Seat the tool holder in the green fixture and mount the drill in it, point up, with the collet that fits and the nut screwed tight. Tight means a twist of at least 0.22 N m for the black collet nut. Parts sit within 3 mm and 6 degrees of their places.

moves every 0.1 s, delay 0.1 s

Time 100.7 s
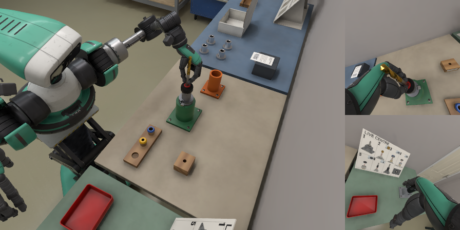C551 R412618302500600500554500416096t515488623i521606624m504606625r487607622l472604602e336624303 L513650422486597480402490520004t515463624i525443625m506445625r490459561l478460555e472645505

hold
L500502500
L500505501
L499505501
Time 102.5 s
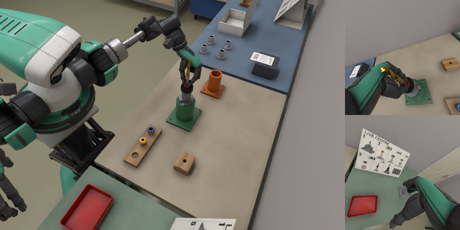C551 R412618302500600500554500416096t515488623i521606624m504606625r487607622l472604602e336624303 L513652422486597481402490520004t515464625i524443626m506446624r490459563l478460557e472646506

Lt500498499i499502499
Lt500499500i500501500m500499500
Lt500501500i500499500r500500499
Lt500501500i500499500
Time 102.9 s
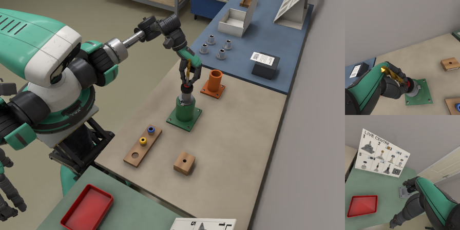C551 R412618302500600500554500416096t515488623i521606624m504606625r487607622l472604602e336624303 L513652422486597481402490520005t515464625i524442626m506446624r490460564l479461557e472646506

Lt500502500i500498500m500497500
Lt500503500i500497500m500496500
hold
hold
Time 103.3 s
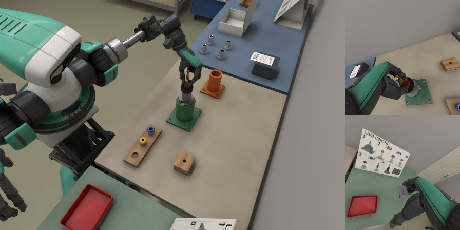C551 R412618302500600500554500416096t515488623i521606624m504606625r487607622l472604602e336624303 L513652422486597481402490520009t514466625i525440626m506443624r490460563l479461557e472646506

hold
Lm500499501
hold
Lm500498501
hold
Lt500502500i500497500m500496501r500500501
L500500500499498500500t501507500i499492500m500488502r500500502l500500501
L500500500499497499500t501512500i499488499m500480501l500500502
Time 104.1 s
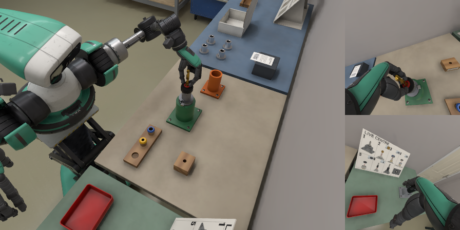C551 R412618302500600500554500416096t515488623i521606624m504606625r487607622l472604602e336624303 L513652422487597480402490519015t514469625i525437626m506441624r490460563l479461557e472646506

L500499501499495499500t500516499i499485499m500473500r500500502
L500500501498492499500t500517500i500484500m500470499
L499499500497490499500i500489500m500486500
L499498500497489499500m500500501
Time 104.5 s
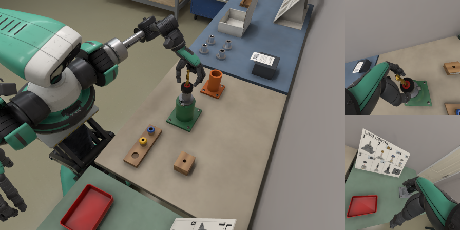C551 R412618302500600500554500416096t515488623i521606624m504606625r487607622l472604602e336624303 L514652422490597476401492510058t515487625i524419626m506410624r490460566l478461559e471646506

L499499500497487498500m500507501
L499500500497486498500
L499500499497486498500m500503500
L499500499497486498500
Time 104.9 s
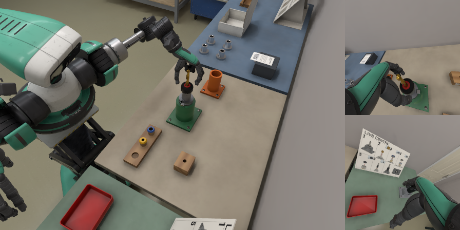C551 R412618302500600500554500416096t515488623i521606624m504606625r487607622l472604602e336624303 L513651422498596470401495490061t515491625i524416625m506415625r490460566l478461559e472646506

L499500500497486497500
L499501500497487497500e500495498
L499502500498488498500
L499502500498489498500
